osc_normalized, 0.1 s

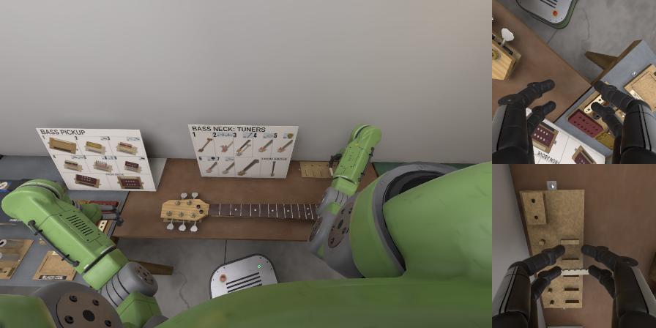R 402 -562 44, 0 0 -100, -96 29 0, 21, tips 18 -20 145, 18 18 144, -18 29 147, -18 -27 146. L 386 409 140, 0 0 -100, -39 92 0, 55, tips 19 36 147, 18 -36 147, -18 -36 147, -18 35 147. Base. Head -16 57. Camera 101 -21 786, 52 -15 -84, -28 -96 0

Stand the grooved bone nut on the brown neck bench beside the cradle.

[-0.039, 0.040, -0.008, -0.002, -0.005, 0.018, 0.49, 0.000, 0.000, 0.000, 0.000, 0.000, 0.000, 0.000, -0.006, -0.003, 0.000, 0.000, 0.000, 0.000, 0.000, 0.000, 0.000, 0.000, 0.000, 0.13, 0.000, 0.000, 0.000, 0.000, 0.000, 0.000, 0.000, 0.000, 0.000, 0.000, 0.000, 0.000, 0.000, 0.000, 0.000, 0.000, 0.000]
